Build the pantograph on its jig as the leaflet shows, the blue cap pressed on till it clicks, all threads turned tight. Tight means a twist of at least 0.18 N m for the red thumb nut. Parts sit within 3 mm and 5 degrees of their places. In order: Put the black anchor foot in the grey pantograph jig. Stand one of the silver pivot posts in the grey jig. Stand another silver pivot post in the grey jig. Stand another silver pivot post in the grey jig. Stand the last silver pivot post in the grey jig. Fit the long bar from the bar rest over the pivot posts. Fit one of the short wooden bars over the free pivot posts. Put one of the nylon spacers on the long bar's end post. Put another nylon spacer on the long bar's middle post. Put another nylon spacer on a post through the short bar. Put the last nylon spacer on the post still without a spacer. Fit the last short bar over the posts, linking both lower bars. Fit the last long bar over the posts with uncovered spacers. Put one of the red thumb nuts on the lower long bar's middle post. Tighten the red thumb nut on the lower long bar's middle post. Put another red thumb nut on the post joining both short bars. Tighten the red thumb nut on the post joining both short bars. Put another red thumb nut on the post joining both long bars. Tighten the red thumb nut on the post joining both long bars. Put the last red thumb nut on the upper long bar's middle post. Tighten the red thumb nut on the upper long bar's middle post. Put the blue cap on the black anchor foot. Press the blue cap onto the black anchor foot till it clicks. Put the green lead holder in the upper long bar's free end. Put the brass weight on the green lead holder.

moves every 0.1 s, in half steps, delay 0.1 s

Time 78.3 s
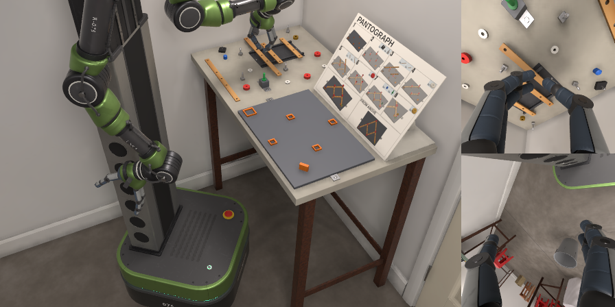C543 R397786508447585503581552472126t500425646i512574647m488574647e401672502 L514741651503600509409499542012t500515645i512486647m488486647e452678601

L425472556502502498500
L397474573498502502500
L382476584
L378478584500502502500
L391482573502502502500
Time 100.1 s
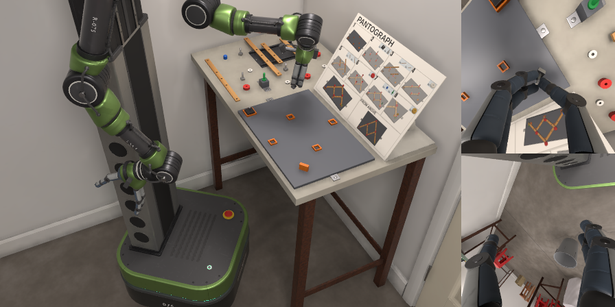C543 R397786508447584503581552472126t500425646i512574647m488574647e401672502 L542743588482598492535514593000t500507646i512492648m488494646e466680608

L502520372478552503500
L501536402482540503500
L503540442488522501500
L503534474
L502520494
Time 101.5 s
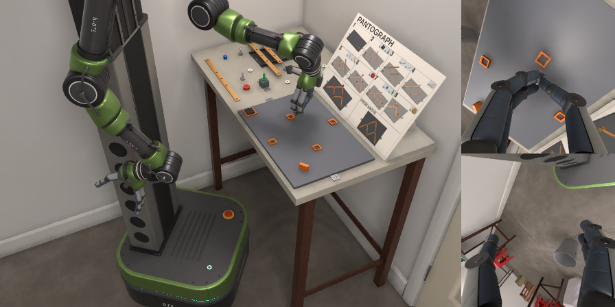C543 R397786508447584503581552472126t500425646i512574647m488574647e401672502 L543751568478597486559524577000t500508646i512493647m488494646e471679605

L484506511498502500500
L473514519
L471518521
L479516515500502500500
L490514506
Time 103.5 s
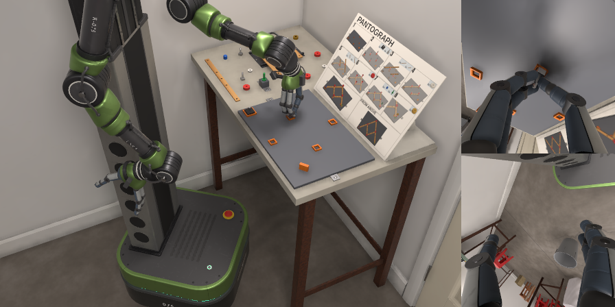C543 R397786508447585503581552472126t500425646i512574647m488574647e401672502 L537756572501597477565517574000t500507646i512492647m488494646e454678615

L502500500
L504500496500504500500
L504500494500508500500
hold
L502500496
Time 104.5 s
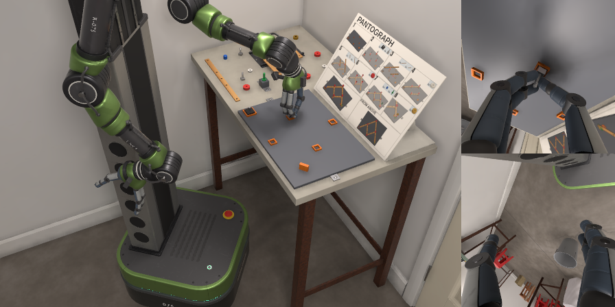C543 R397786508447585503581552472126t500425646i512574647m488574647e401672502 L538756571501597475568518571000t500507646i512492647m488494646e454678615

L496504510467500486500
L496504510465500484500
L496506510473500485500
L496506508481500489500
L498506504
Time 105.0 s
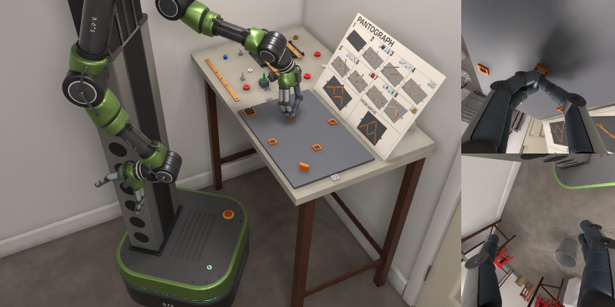C543 R397786508447585503581552472126t500425646i512574647m488574647e401672502 L537757572510589455570526567000t500507646i512492647m488494646e443676617

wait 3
Lt500499500i500504499
Lt500499500i500501500
Lt500502500i500498500m500498500
Lt500503500i500497500m500497500
Lt500505500i500496500m500495500
Lt500510500i500492500m500491501
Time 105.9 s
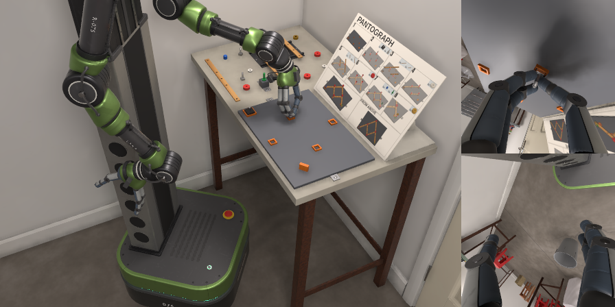C543 R397786508447585503581552472126t500425646i512574647m488574647e401672502 L537757572511588453570526566001t500508645i512489648m488492646e443676617

L500502500t500511500i500492499
Lt500512500i500495499
Lt500504500i500499499
Lt500499500i500501500
L500494500
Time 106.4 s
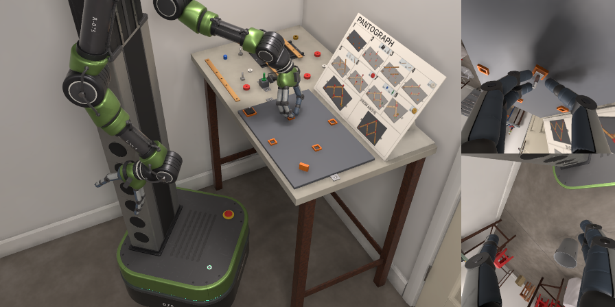C543 R397786508447585503581552472126t500425646i512574647m488574647e401672502 L537757572511588454570526566018t500519645i512483647m488484647e443676617

L500484500i500501500
L500470500
L500458500
L498450508500492506500t500501500i500499500m500499500
L499444522501474514500
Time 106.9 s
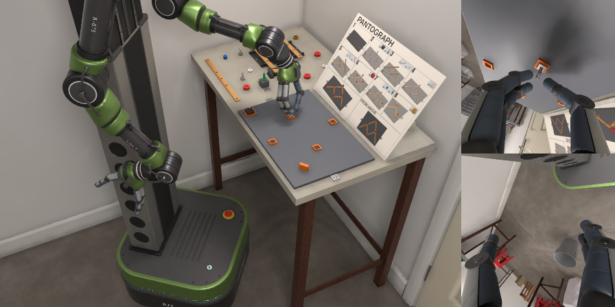C543 R397786508447585503581552472126t500425646i512574647m488574647e401672502 L537750573511588454569527567016t500517645i512483647m488484647e441676618

L502454538501452526500
L505472554502432536500m500499500
L505488566502420540500
L503496572502412542500
L503500572504410542500
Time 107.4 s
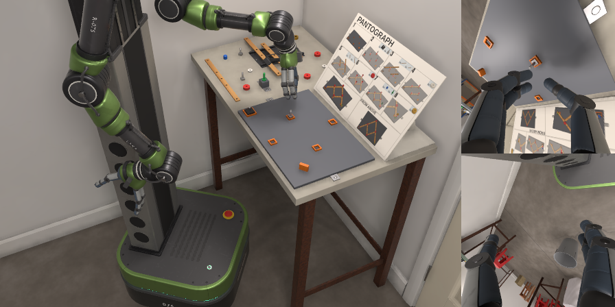C543 R397786508447585503581552472126t500425646i512574647m488574647e401672502 L537744585510591460521538590018t500518645i512483647m488483647e445677613

L503500572504408540500
L503500574504406534500
L501500574501404524500
L499500574499404514500
L497500574496402504500
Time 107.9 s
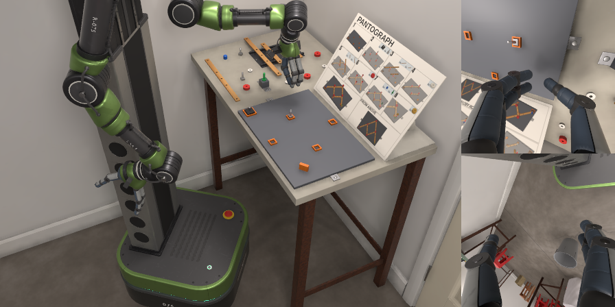C543 R397786508447584503581552472126t500425646i512574647m488574647e401672502 L538744601515594469447535578018t500518645i512483647m488483647e453679608

L500500576494402496500
L499500574494402494500
L499500574492402496500
L499498572490402498500
L501498572488402501500
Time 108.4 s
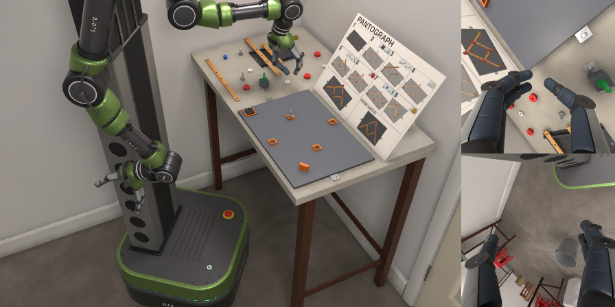C543 R397786508447585503581552472126t500425646i512574647m488574647e401672502 L539744616535592482411539525018t500518645i512483647m488483647e451678605

L501498572486402501500
L503500572484402503500
L501500570482402503500
L503500570482404505500
L503498570480404507500
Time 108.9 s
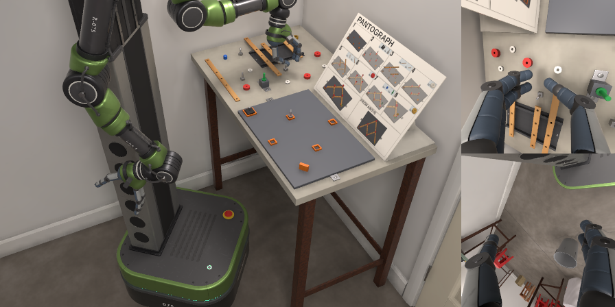C543 R397786508447585503581552472126t500425646i512574647m488574647e401672502 L540744634540592502424535446018t500518645i512483647m488483647e455679602

L505498570480404511500
L503498570479404513500
L505498570479404517500
L505498570479406521500
L505498568479408525500
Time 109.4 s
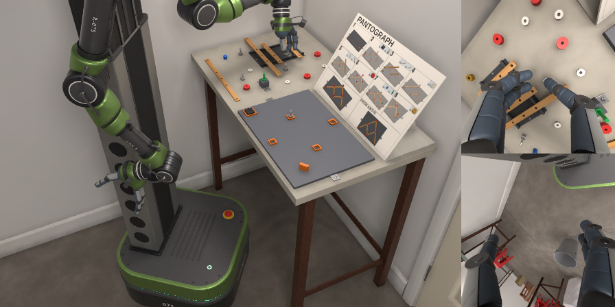C543 R397786508447585503581552472126t500425646i512574647m488574647e401672502 L541744650523597511480516403018t500518645i512483647m488483647e465680607

L505498568479408529500
L503498562483414525500
L503498554491426516500
L500498538498446506500
hold
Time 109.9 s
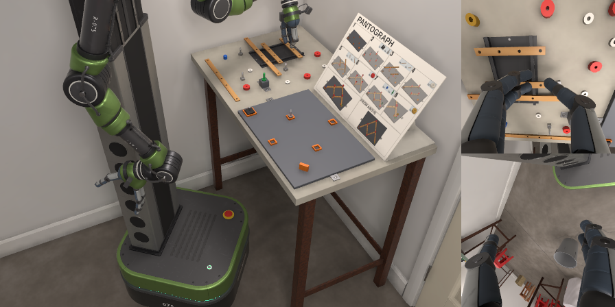C543 R397786508447584503581552472126t500425646i512574647m488574647e401672502 L541744663502600508535507406018t500518645i512483647m488483647e473679614

L498498504502488500500
hold
hold
hold
B500496499
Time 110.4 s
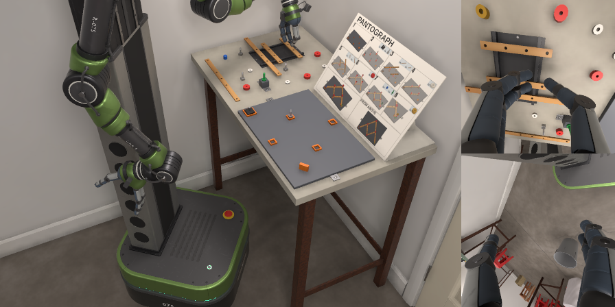C543 R397786508447584503581552472126t500425646i512574647m488574647e401672502 L541743664501600509543507410018t500518645i512483647m488483647e472679615

B499484498
B497468497
B496456496
B496453495
B496458495
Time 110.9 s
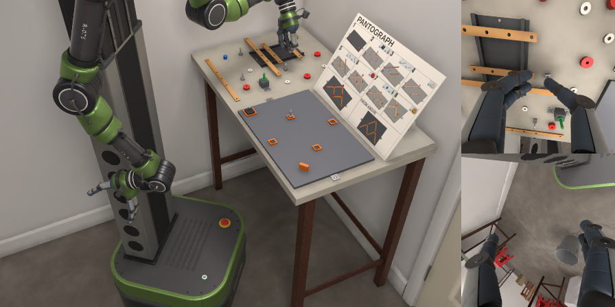C543 R391786493447585503580552471126t500425646i512574647m488574647e394672487 L537743647501600509541507409018t500518645i512483647m488483647e467679598

B497470497
hold
hold
hold
hold
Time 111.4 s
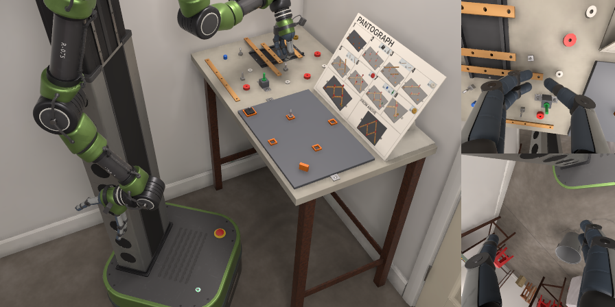C543 R388786486447584504580552470126t500425646i512574647m488574647e391672479 L535744640501600508541507409018t500518645i512483647m488483647e465679591

hold
hold
hold
hold
hold
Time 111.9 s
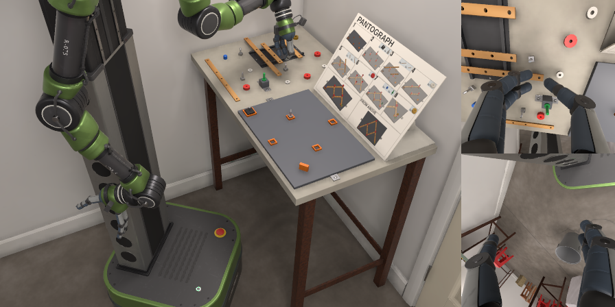C543 R387786485447585504580552471126t500425646i512574647m488574647e391672480 L534743639502600509541508409018t500518645i512483647m488483647e465679591

hold
hold
hold
L493518516
L488534535
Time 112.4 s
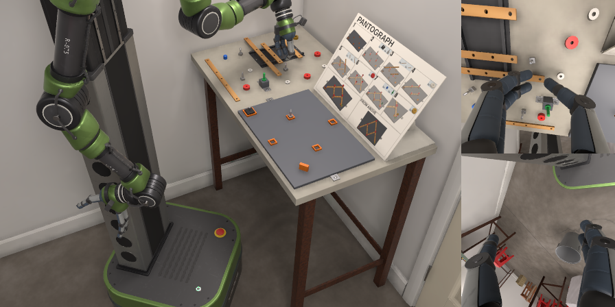C543 R388786486447584504580552471126t500425646i512574647m488574647e391672480 L535744640501600509541507409018t500518645i512483647m488483647e465679591

L490532535
L495516520
hold
hold
hold
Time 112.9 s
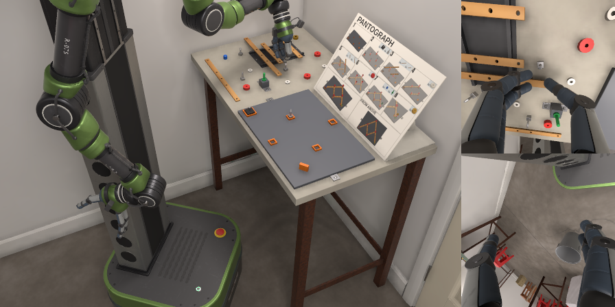C543 R388786486447584504580552471126t500425646i512574647m488574647e391672480 L533749645501600509541507409018t500518645i512483647m488483647e467679594

hold
hold
L498500498
L498500496
hold
hold
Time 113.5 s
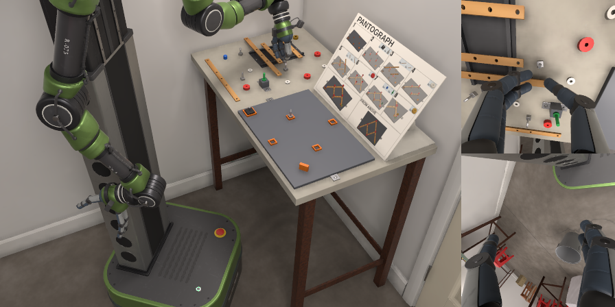C543 R388786486447584504580552471126t500425646i512574647m488574647e391672480 L533749644501600509541507409018t500518645i512483647m488483647e467679594

hold
L504516502
L510532506
L512540507
L510538506500498498500
L506530504
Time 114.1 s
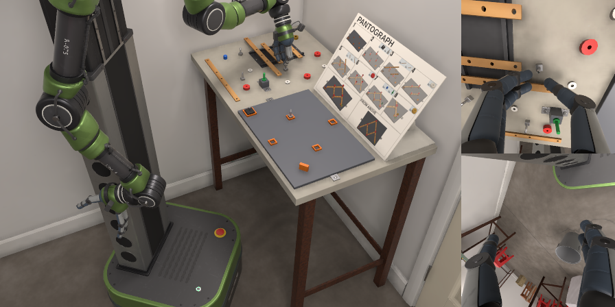C543 R388786486447585504580552471126t500425646i512574647m488574647e391672480 L535754645501600509541507409018t500518645i512483647m488483647e469678596

L502522500
L502514500502500500500
L500508500
L500504500
hold
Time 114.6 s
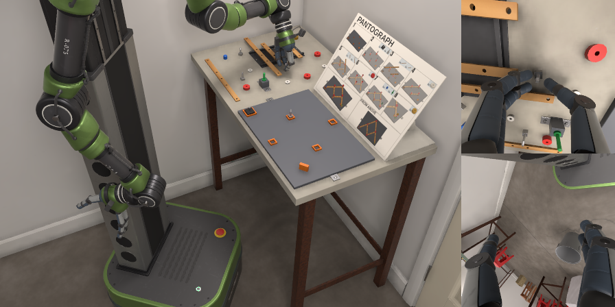C543 R388786486447584504580552471126t500425646i512574647m488574647e391672480 L536758646502600509542508409018t500518645i512483647m488483647e470678597

hold
Lt500496500i500504500m500505500
Li500505500m500506500
Lt500495500i500505500
Lt500495500i500505500m500506500
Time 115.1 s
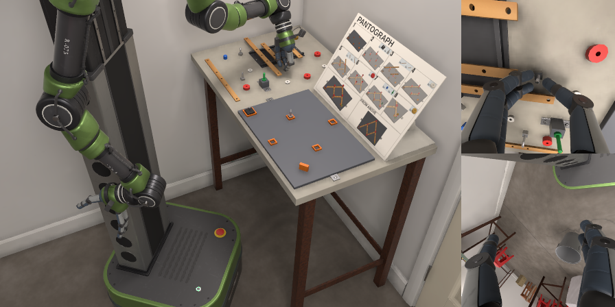C543 R388786486447584504580552471126t500425646i512574647m488574647e391672480 L536759646502600509542508409010t500514645i512486647m488488647e470678597

Lt500495500i500505500m500506500
Lt500495500i500505500m500506500
Lt500495500i500506500m500506500
Lt500495500i500506500
Lt500498499i500502499m500502499
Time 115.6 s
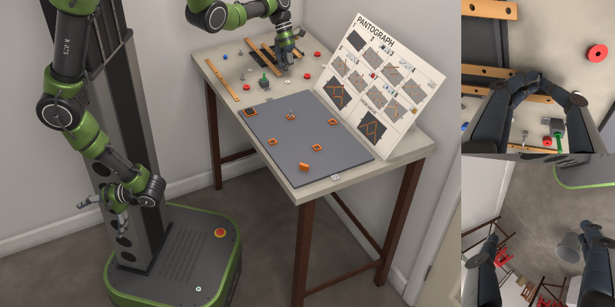C543 R388786486447584504580552471126t500425646i512574647m488574647e391672480 L536759646502600509542508409000t500509646i512492647m488495647e470678597

Lt500498498i500503498m500502498
Lt500496498i500505497m500504498
L498496498t500495499i500506498
L498488498t500495499
L500478498
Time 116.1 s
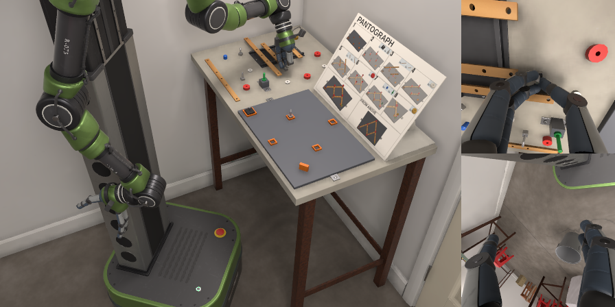C543 R388786486447584504580552471126t500425646i512574647m488574647e391672480 L536758646502600509542508409000t500507646i512492647m488498646e470678596

L500470498
L500462498
L498456500
L498458500
L498464500
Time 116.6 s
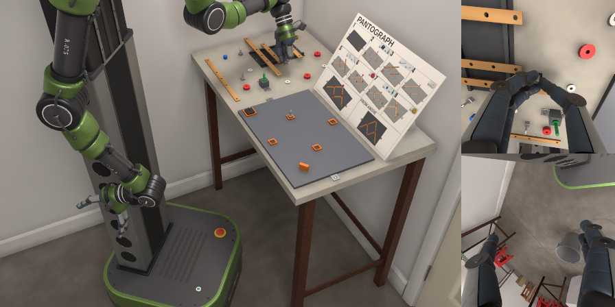C543 R388786486447584504580552471126t500425646i512574647m488574647e391672480 L536750646502600509542508409000t500507646i512492647m488498646e468678595

L500476498
L500488498
hold
hold
L501484478
L504472452502502498500
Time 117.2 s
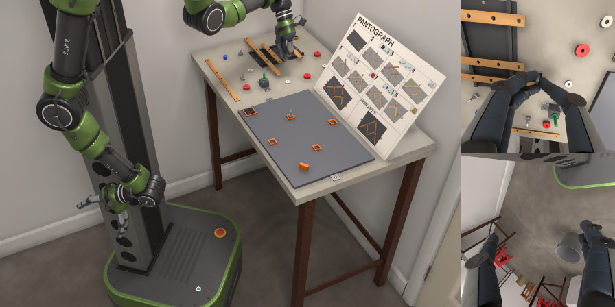C543 R388786486447584504580552471126t500425646i512574647m488574647e391672480 L536747645502600509542508409000t500507646i512492647m488498646e468679594

L508474412506504498500
L510486379508506498500
L513494359508506498500
L513496355508504496500
L513498355508504496500
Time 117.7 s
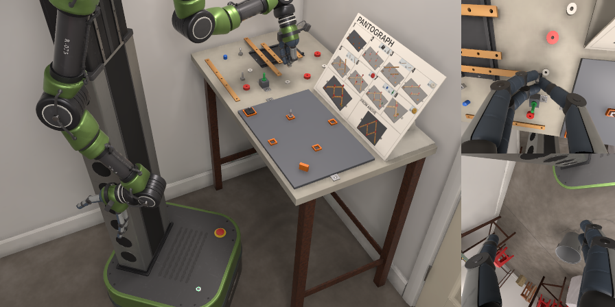C543 R388786485447584504580552471126t500425646i512574647m488574647e391672480 L538743623503599514539512409000t500507646i512492647m488498646e456679583

L513500355508506496500
L513500355508506496500
L513500355508506498500
L515500355508506498500
L515500355508506498500
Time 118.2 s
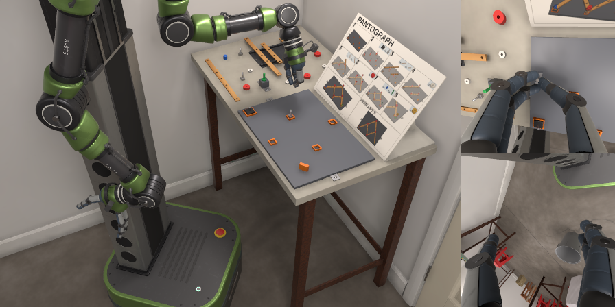C543 R388786485447585504580552471126t500425646i512574647m488574647e391672480 L540743594506598521536517408000t500507646i512492647m488498646e446679582

L515500355506504496500
L515500353506504496500
L517500353506506496500
L517500353508506498500
L517500355508506498500
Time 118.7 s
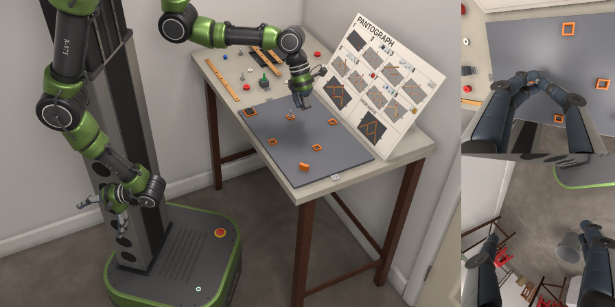C543 R388786485447585504580552471126t500425646i512574647m488574647e391672480 L544743562509596527533523408000t500507646i512492647m488498646e450679587

L515504359508504498500
L512518379506504498500
L508534410
L504538448502502500500
L501532480
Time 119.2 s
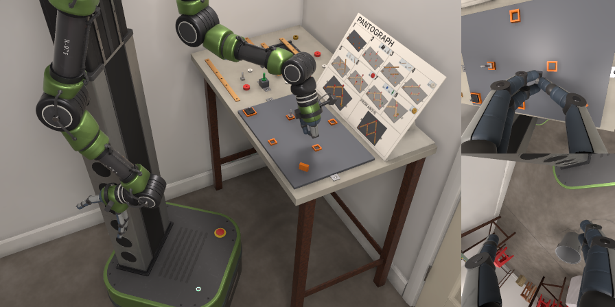C543 R388786485447584504580552471126t500425646i512574647m488574647e391672480 L547747532511594533530528409000t500507646i512492647m488498646e466679579

L500518496
L498508502
hold
L498500502498500500500
hold
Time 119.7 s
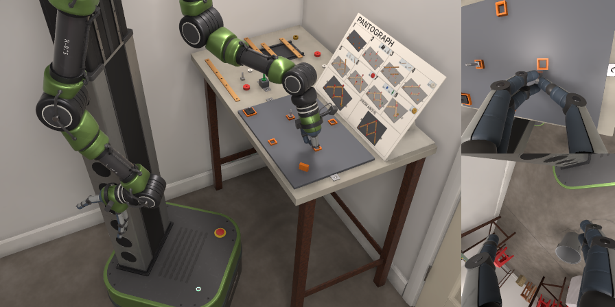C543 R388786485447584504580552471126t500425646i512574647m488574647e391672480 L547750530512594533529528409000t500507646i512492647m488498646e467679578

hold
L506504504500508500500
L514508507502516502500
L518512509502522502500
L518512509502524502500
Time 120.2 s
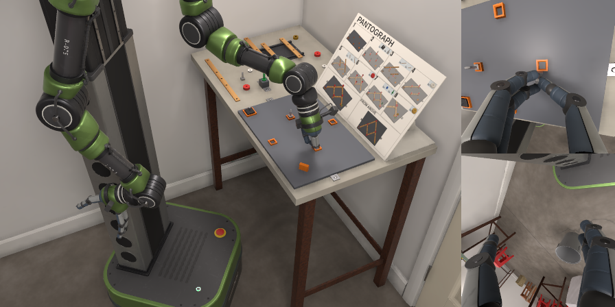C543 R388786485447585504580552471126t500425646i512574647m488574647e391672480 L548751531513594532524529407000t500507646i512492647m488498646e468679578

L516514507
L512514505
L506514504500502500500
L502510502
L500506498
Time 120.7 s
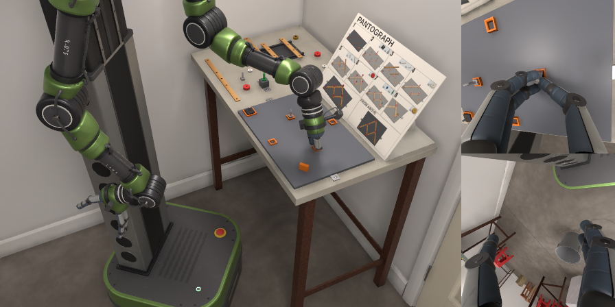C543 R388786485447584504580552471126t500425646i512574647m488574647e391672480 L551755532515594532515530406000t500507646i512492647m488498646e470678577

L498502496
L496500494
L496500496498500500500
L498502502486500505500
L502502508472500509500
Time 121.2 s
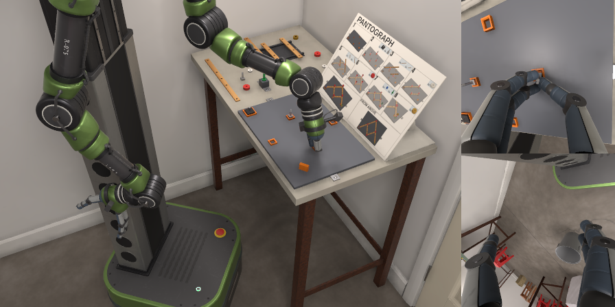C543 R388786485447584504580552471126t500425646i512574647m488574647e391672480 L551755531515594531515529405000t500507646i512492647m488498646e470678577

L505504514465500514500
L505506516463500514500
L503506514474500509500
L500506508486500505500
L498506504
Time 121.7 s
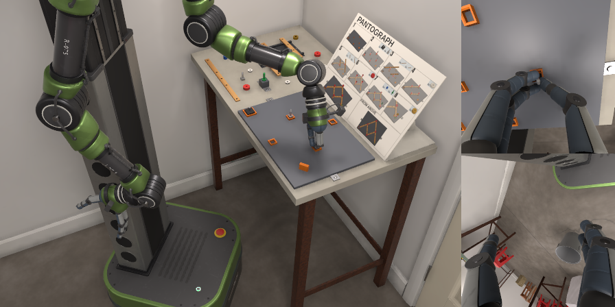C543 R388786485447585504580552471126t500425646i512574647m488574647e391672480 L552756533507599509514508401000t500507646i512493647m488498646e469679579

hold
hold
hold
hold
hold
